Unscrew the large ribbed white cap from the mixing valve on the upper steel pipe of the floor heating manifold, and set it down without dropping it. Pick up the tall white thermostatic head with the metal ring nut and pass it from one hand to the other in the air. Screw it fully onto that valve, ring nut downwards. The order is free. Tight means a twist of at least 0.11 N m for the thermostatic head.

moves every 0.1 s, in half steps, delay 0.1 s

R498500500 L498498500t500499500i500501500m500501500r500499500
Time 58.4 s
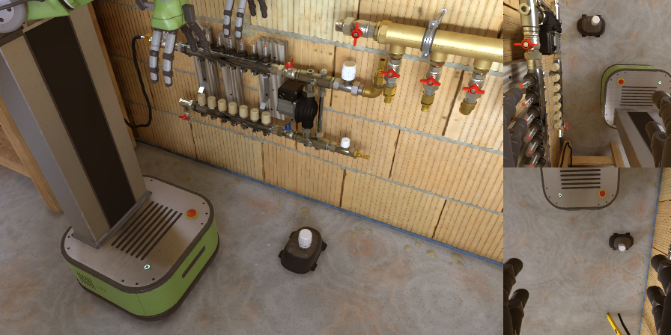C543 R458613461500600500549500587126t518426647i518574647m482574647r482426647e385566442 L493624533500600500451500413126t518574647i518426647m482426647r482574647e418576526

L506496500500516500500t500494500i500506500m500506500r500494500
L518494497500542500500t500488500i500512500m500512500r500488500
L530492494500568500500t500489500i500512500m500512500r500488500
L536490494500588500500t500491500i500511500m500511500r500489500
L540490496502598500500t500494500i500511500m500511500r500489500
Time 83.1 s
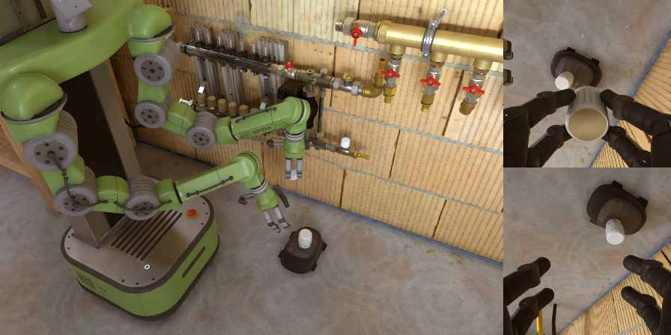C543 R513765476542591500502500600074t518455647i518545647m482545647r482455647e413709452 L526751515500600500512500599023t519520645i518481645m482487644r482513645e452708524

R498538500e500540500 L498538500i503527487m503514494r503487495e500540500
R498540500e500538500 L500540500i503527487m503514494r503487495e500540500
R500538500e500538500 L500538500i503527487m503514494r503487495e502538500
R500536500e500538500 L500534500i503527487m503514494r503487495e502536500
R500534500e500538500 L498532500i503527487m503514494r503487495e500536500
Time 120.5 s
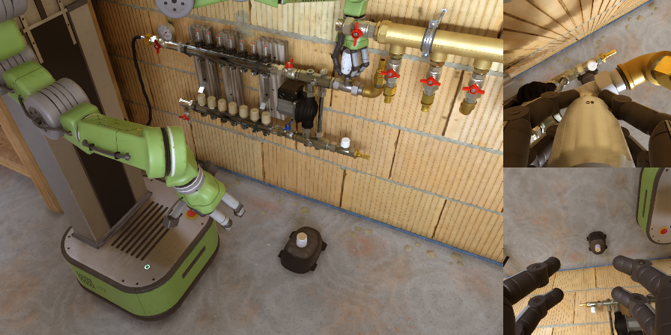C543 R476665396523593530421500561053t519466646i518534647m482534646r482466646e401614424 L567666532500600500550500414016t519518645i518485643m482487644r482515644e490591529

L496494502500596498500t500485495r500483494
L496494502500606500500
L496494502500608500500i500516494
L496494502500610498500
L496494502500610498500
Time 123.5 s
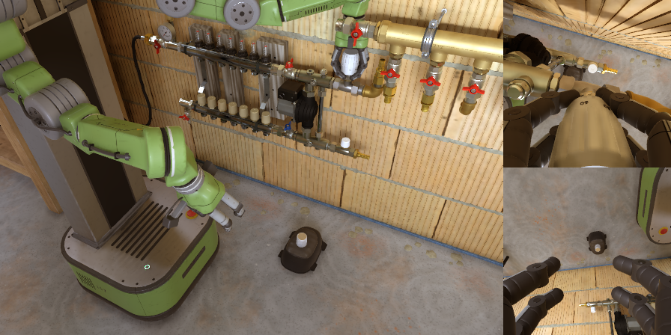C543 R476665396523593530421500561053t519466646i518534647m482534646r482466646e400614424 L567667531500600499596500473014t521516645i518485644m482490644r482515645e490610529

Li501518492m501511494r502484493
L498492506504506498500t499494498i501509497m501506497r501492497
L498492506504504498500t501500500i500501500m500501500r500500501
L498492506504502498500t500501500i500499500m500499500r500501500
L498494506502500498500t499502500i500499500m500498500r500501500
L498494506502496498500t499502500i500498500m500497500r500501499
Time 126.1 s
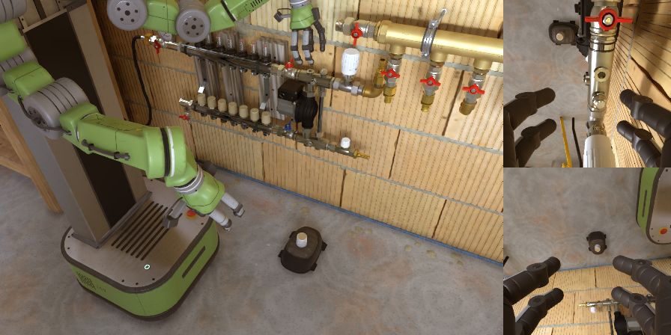C543 R476665396523593530421500561053t519466646i518534647m482534646r482466646e401614423 L539653541524596488549499587065t519541647i518459646m482459647r482541647e455619533

hold
L496498500498500500500
hold
hold
hold
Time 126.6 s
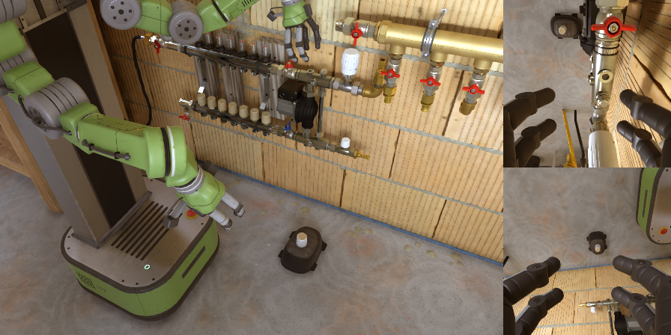C543 R476665396523593530421500561053t519466646i518534647m482534646r482466646e401614423 L536652541527595485550500587065t519541647i518459646m482459647r482541647e450620532

hold
hold
hold
hold
hold
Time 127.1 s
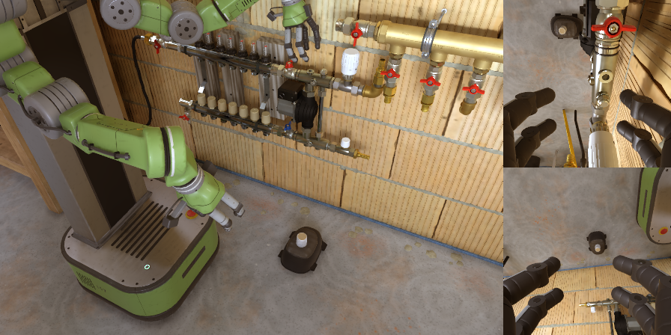C543 R476665396523593530421500561053t519466646i518534647m482534646r482466646e401614423 L536652541527595485550500587065t519541647i518459646m482459647r482541647e450620532

hold
hold
hold
hold
hold
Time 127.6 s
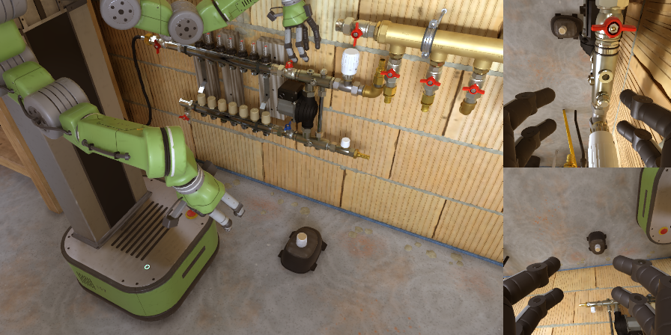C543 R476665396523593530421500561053t519466646i518534647m482534646r482466646e401614423 L536652541527595485550500587065t519541647i518459646m482459647r482541647e450620532

done
